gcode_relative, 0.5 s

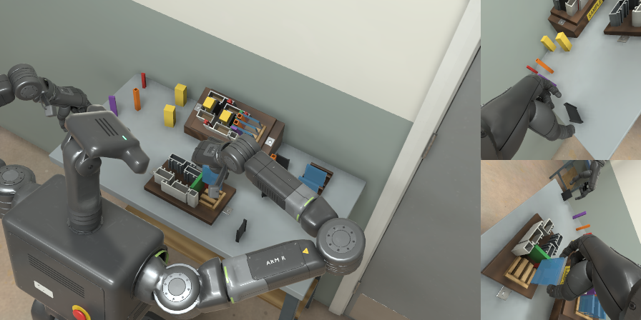R 427 -64 119, 34 0 -94, -1 100 0, 37, tips 15 9 124, 15 79 125, 6 45 63, -10 42 56, -22 41 51. L 393 357 77, 0 0 -100, -91 42 0, 41, tips 15 -9 125, 15 -85 126, 6 -44 74, -9 -40 65, -21 -39 60. Base. Camera -345 -509 1277, 57 27 -78, 50 -86 7

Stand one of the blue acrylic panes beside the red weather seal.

T1 G91 G1 X1.0 Y-0.5 Z-23.2 A0.0 B0.0 C0.0 S22.2
